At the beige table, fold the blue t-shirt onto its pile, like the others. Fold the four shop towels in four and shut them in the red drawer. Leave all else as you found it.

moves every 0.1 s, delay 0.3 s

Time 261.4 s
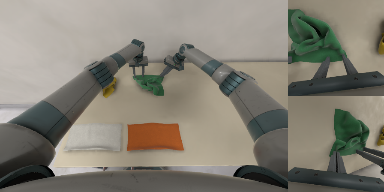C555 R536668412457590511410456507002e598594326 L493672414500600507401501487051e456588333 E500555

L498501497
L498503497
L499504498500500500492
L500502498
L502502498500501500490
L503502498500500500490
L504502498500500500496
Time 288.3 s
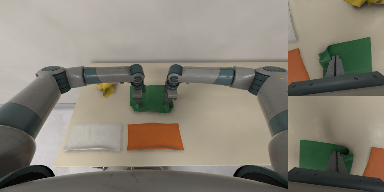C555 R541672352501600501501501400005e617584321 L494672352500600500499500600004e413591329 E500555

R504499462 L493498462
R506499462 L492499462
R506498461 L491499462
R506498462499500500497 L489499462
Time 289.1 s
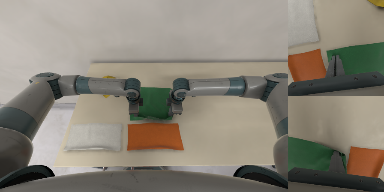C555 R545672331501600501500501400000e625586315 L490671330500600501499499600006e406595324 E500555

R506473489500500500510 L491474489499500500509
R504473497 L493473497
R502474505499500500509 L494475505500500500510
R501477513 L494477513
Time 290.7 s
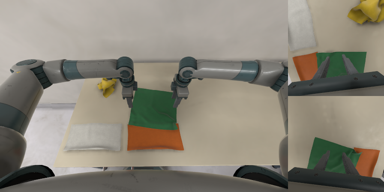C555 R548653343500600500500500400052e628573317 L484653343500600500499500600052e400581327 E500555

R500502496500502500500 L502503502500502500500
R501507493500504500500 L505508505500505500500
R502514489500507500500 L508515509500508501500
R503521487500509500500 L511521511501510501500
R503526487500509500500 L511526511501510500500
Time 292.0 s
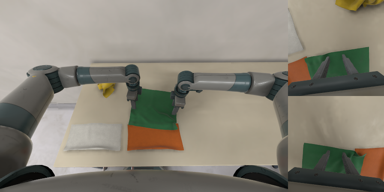C555 R550670339500600500486500401052e628582314 L488670349500600499515501599052e407588328 E500555

hold
hold
hold
R499501500 L500500499
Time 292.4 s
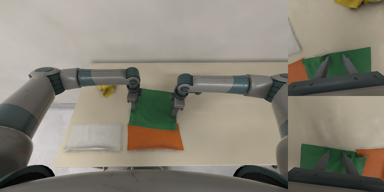C555 R550672339500600500485500401052e628584313 L489672349499600500516500599052e408590327 E500555

R499502499 L500502499
R499503499 L500503499
R500503499500500500494 L499503499500500500493
L499502499
R500502499500500500497
L499503499
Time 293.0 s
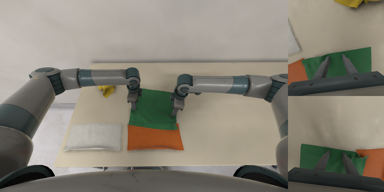C555 R550673339500600500485500401052e628585313 L489673349499600500516500599052e408591327 E500555

R500502499500500500494 L499503499500500500490
L499502499500500500490
R500503499500500500492 L499502499500500500495
hold
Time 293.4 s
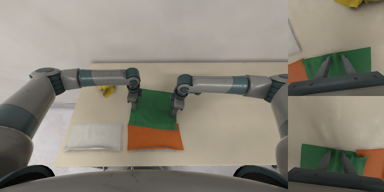C554 R550673339500600500485500401043e628585313 L489673349499600500516500599045e408591327 E500555

R500502499 L499502499500500500490
hold
L499502499500500499510
hold
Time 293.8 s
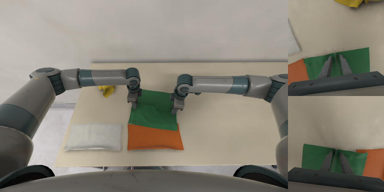C554 R550673339500600500485500401030e628585313 L489673349499600500516500599031e408591327 E500555

R500502499500500500503
L499502499500500500500
R500502499500500500490 L499502499500500500490
R500502499500500500490 L499502499500500500490
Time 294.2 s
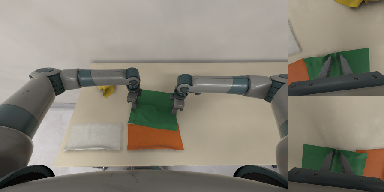C554 R550673339500600500485500401030e628585313 L489673349500600500516500599033e408591327 E500555

L499502499500500500503
R500502499500500500503
R500502499500500500495 L499503499500500500490
R500502499500500500490 L499502499500500500490
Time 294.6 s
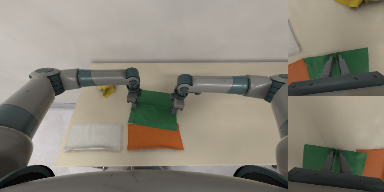C554 R550673339500600500485500401023e628585313 L489673349500600500516500599023e408591327 E500555

hold
R500502499500500500503 L499502499500500500503
R500502499500500500495 L499502499500500500495
R501503498500500500490 L499503499500500500490
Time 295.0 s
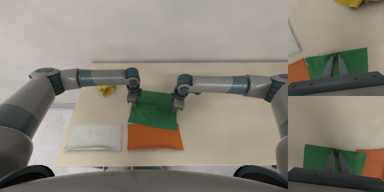C554 R550673339500600500485500401016e628585313 L489673350500600500516500599017e408591327 E500555

hold
R501502498500500500504 L499502499500500500503
R500502499500500500497 L499502499500500500497
R500502499500500500494
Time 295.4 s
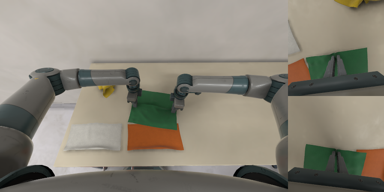C554 R550673339500600500485500401009e628585313 L489673350500600500516500599010e408591327 E500555

L499502498500500500503
R500503498500501500504
R500502498500501500495 L499503498500500500495
hold
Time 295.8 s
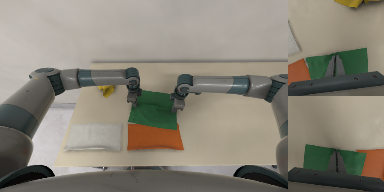C554 R550673339500600500485500401004e628585313 L489673350500600500516500599005e408591327 E500555

hold
L498502499
R500503498
hold
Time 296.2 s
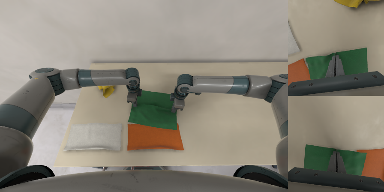C554 R550673339500600500485500401002e628585313 L489673350500600501516499599002e408591327 E500555

hold
R500502498 L499503498
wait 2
R500497498 L499498499
R501491498 L499492499
R501481499 L499481499
R501470500 L500470500
R500461502499499499500 L500460501499499500500
R500455504 L500455502
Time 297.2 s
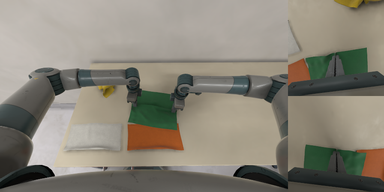C555 R550673339500600500484500401002e628584313 L488673349500600500516500599002e408591327 E500555

R500453506 L499453505
R499452510500499500500 L499452507500499500500
R499452516501498500500 L498452511502498500500
R499452523503497500500 L498452515503496500500
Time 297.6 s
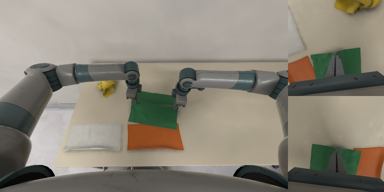C554 R550663339500600500485500401002e630579314 L488663350500600500515500599002e407586329 E500555

R499455530504496499500 L497455520504495500500
R498460536505495499500e492475512 L497461524505495500500
R498470540506494499500e490479512 L497470528506495499500
R498480543506494499500 L497480529506495499500
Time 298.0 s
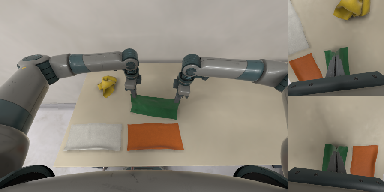C555 R550648344500600501487501401002e630572316 L488648353500600501513499599002e406578331 E500555

R498488544507494499500 L497487532507494499500
R498492546508494500500 L497492533507494500500e504492503
R498495545508495500500 L497495532508494500500e505494503
R499496542507495500500 L498497530507495500500e505495503
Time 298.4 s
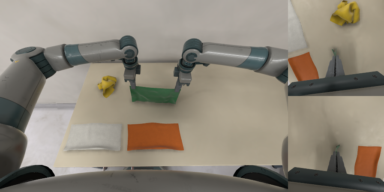C555 R550638356501600506492506400002e628565319 L487638361500600506508494599002e406572332 E500555

R499497534506496500500 L498497525506496500500
R498498525505497500500 L499498519505497500500
R499498515504498500500
hold
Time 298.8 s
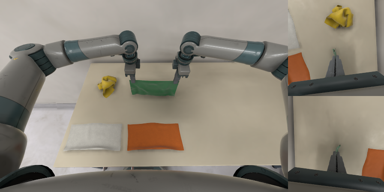C555 R550636369501599513498513401002e624563321 L487636371500599513502487599002e407569333 E500555

L500499501
hold
hold
hold
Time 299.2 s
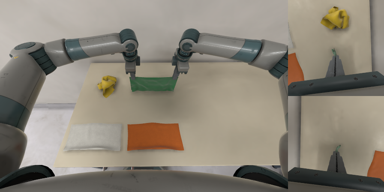C555 R549636376500599517501517401002e623563322 L486636376499599517499483599002e408569333 E500555

hold
hold
hold
hold
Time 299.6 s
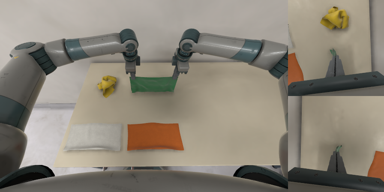C555 R549636376500599517501517402002e623563322 L487636376499598517499483598002e408569333 E500555

hold
hold
hold
R504499502 L504499501
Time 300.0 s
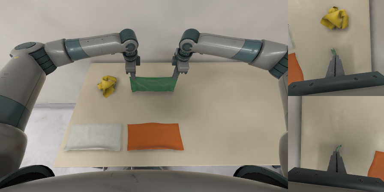C555 R549636376500599517501517401002e623563322 L487636376499598517499483598002e408569333 E500555

R510499505 L510499504
R520499509 L519499508
R528500511 L527499510
R535500510 L534499510500500499500
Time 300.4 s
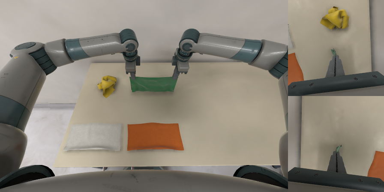C555 R550636376500599517501517401002e623563322 L487636376499598517499483598002e408569333 E500555

R538500508 L537499508
R537500505 L536500505
R532501501e517498486 L532502500
R527507490502500500500e519501483 L527507490503500500500
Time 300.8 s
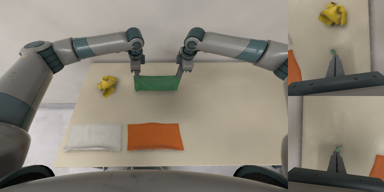C555 R557636379500599517501517401002e627563320 L494636379499599517499483599002e415569336 E500555

R523513479505500499500e523505478 L522513479505500500500
R517518468507500500500e527508473 L517518469508500500500
R511520463509500500500e527512471 L511521463509500499500
R506520461511500500500 L506521461511500499500
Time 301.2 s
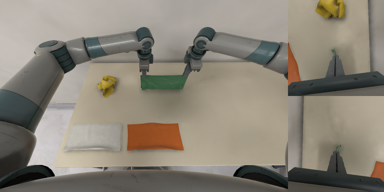C555 R567637381500598517501517402002e633563315 L504637380500599517499483599002e424570337 E500555

R502521460513500500500 L502521460513500499500
R500521460515500500500 L500520460515500500500
R499521460516500500500 L499520460516500500500
R499521460516500500500 L500520460516500500500
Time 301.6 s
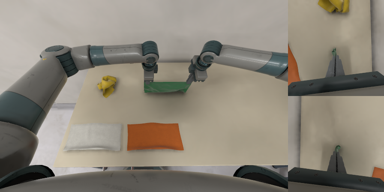C555 R572643371500597526501526403002e641565306 L509643370500597526499474597002e425575337 E500555

R499520461517500500500 L500521461516500500500e509525493
R498521461517499500500 L500522461516499500500e513527493
R498521461517499501500 L499522462516499500500
R498522462516500501500 L499522462516500500500
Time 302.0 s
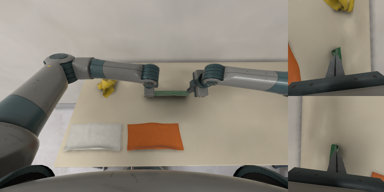C555 R572650359500591541501541409002e648572297 L509649359500591541499459591002e424582335 E500555

R499522462514500501500 L500523462515500500500
R498522463513500500500 L499523462513500500500
R499522464512500500500 L500524463511500500500
R498521467510500500500 L500522466509500500500
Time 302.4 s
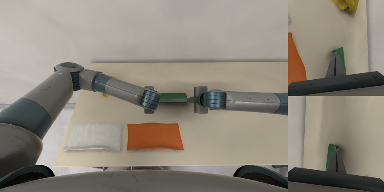C554 R572657348500583556501556417002e651580288 L509656347500583556499444583002e428591333 E500555

R499519470508500500500 L500520471508500500500
R499515476506500500500e499515487 L499515477506500500500
R499511482504500500500 L499511483
R499507489 L499507489502500500500
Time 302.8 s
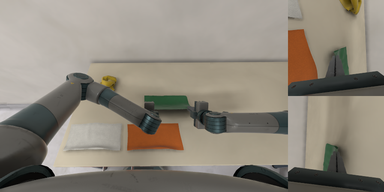C554 R572664337500575566501566425002e652589280 L509664337500575566499434575002e434601329 E500555

hold
hold
hold
hold
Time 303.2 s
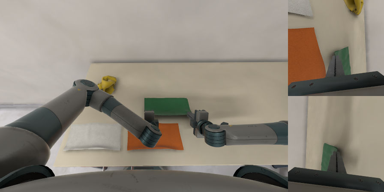C554 R572668331500571570501570429002e652594276 L509668331499571570499430571002e437607326 E500555

hold
R499499499501500500518 L499499499501500500518
hold
hold
hold
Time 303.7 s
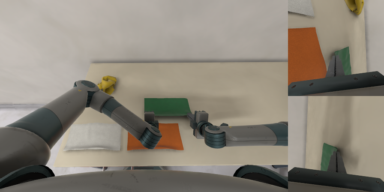C554 R572669331500571570501570429002e652594276 L509669330499571570499430571002e438607325 E500555

R499498496 L499499496
R499498490 L499499490e504501500
R499497483 L499498483
R499496476 L498497476
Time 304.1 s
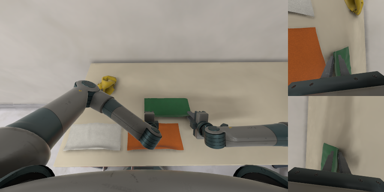C554 R572669331499571571500571429020e652594276 L509669330499571571499429571020e438608325 E500555

R499495476499500500500 L498496476499500500500
R499495482495500500500 L498495481495500500500
R500495490490500500500 L498495490490500500500
R501496496483500499500 L497496496483500500500e483488507
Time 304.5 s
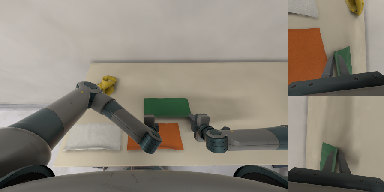C554 R572668326499571571500571429020e653595274 L509668325499571571499429571020e439609325 E500555

R501495498479500499503 L496496499479500500503e477483509
R500494499477500500500 L496494499477500499500
R499490499477501500503 L494490500477499499504
R499485501477503501500 L490485501478497499500
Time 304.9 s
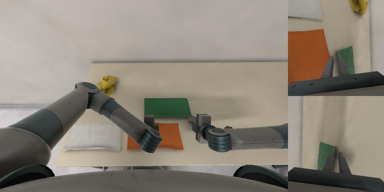C554 R573667323500578563501563422021e654593274 L509667322499578562500438578020e438609324 E500555

R498479504478506501504 L484479504479494498503
R497474507479509501500e493473531 L478474508479491498500
R496470509481511501504e490474532 L473471510481490498504
R495470511483512501500 L470471512483488498500e462474504
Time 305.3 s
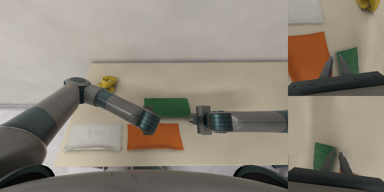C554 R573665323500591542499542409030e654585281 L507664323499591542498458591030e430604327 E500555

R495472511485512502500 L468473511486488498500e462471504
R496475511488512502500 L467476511489488498500e462473501
R495478511491512502505 L465478511491488499505
R495480512493512501500 L462481512492488499500
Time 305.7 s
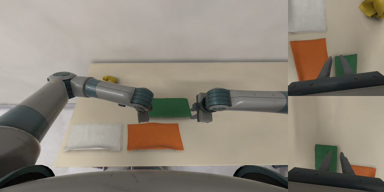C554 R572656326503597523488524404034e652577289 L499656325498597523487477596034e420597328 E500555

R495482512493512501500 L459482513493487499500
R494482513494512501500 L456483513494487498500
R494483513494513501505 L454484514495487498505
R494484514495514501500 L451485514495487498500
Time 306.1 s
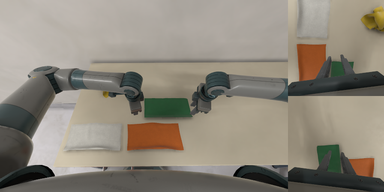C554 R571650330503599513476513404039e649573295 L488650329497599513474487596039e408590328 E500555

R493485515496514502500 L448485514496486498503
R493486515496514502500 L446486515496486498500
R493487516497515502505 L443487515496485498500
R492488516497515502500 L441489516497485499500
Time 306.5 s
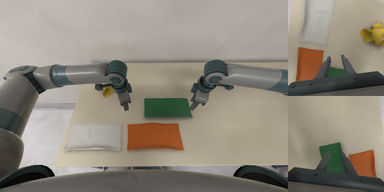C554 R570645334503600506462507408044e647571299 L475645334498600506461493592047e394585323 E500555

R492490516498515502500 L441490516497485499504
R493491515498514501500 L444492515498486499500
R494493512499512501500 L452494512499488499500
R495495510499509501500 L462495509500491499500
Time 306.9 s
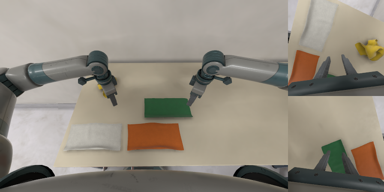C554 R568641339501600502448503414049e644570302 L458642339499600502447498585051e379580314 E500555

R496497506500506501503 L473497506500494500500
R499498504 L485497503500496500500
hold
L498499500
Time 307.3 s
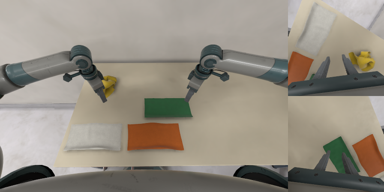C554 R566640343500600500438500421049e642569305 L443640342500600500437500578051e368577305 E500555

R500499499
hold
hold
hold
hold
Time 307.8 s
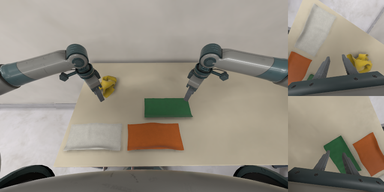C554 R566639344500600501437500423052e641569306 L441640343500600500435500576051e365576303 E500555

hold
hold
L501499499
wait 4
B500507500
B500521500
B500537500
B500549501
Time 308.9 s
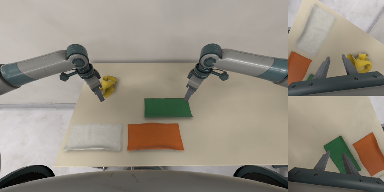C554 R565639344500600501437500423052e641570306 L441640343500600500435500576051e366576303 E500555

B500557501
B500558501
B500554501
B500544501
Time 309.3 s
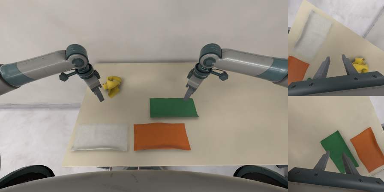C554 R564640344499600501437500423052e639570306 L440640343500600500435500576051e363576303 E500555

B500530500
B500513500
hold
hold
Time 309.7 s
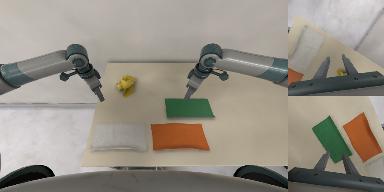C554 R566639344500600501437501423052e643569306 L441640343501600500435500576051e367576303 E500555

R494500502 B500501500
R482498505501499501500
R467498510502498502500
R457498515502497503500
